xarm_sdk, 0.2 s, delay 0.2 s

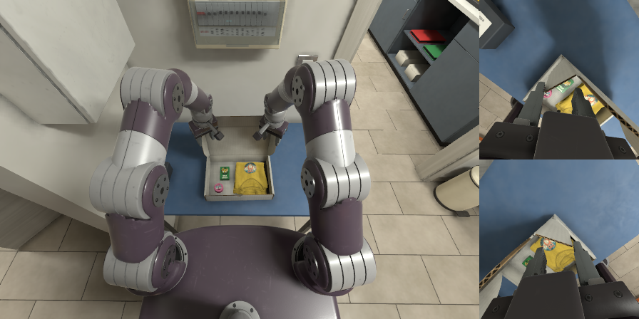R 524 -130 250, 12 -8 -99, -54 -84 0, 46. L 522 138 250, 12 7 -99, 54 -84 0, 46. Base. Head 0 58. Camera 13 0 912, 53 0 -85, 0 -100 0
right.set_servo_cartesian([523.9, -130.3, 249.5, -179.8, -8.4, -32.9])
right.set_gripper_position(413)
left.set_servo_cartesian([522.5, 138.0, 250.2, 179.9, -8.0, 32.7])
left.set_gripper_position(416)
base.move(0.0, 0.0, 0.0)
head.move(0.0, 58.0)

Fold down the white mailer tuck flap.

right.set_servo_cartesian([520.1, -136.6, 268.3, -179.8, -8.3, -33.0])
right.set_gripper_position(414)
left.set_servo_cartesian([518.2, 144.4, 269.4, 180.0, -7.9, 32.5])
